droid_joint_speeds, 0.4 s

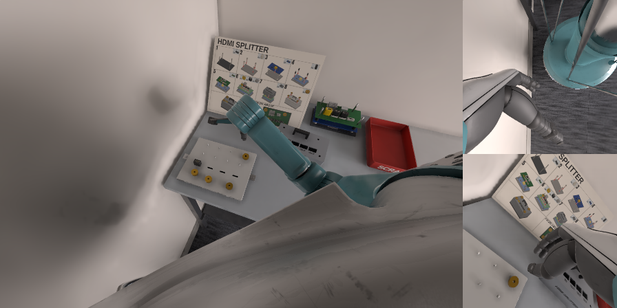R joints 16 15 -22 114 -15 -105 60, 442 -253 973, -1 0 -100, 71 -71 -1, 24, tips 15 28 124, 21 66 125, 4 66 126. L joints -34 12 -9 80 10 -50 7, -22 257 644, -71 0 -70, -70 3 71, 96, tips 15 12 123, 21 -106 124, 4 -106 125. Torso joints 436. Base. Head -26 57. Camera 95 -30 1479, 49 -23 -84, -43 -90 0

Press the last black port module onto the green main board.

[0.21, -0.45, -0.44, -0.45, -0.34, -0.05, 0.31, 0.75, 0.000, 0.000, 0.000, 0.000, 0.000, 0.000, 0.000, 0.000, 0.000, 0.00, 0.00, 0.00, -0.01, 0.00, 0.00, 0.00, 0.00, 0.000, 0.000, 0.000, 0.000, 0.000, 0.000, 0.000, 0.000, 0.000, 0.001, 0.000, 0.000, 0.000, 0.00, 0.00]
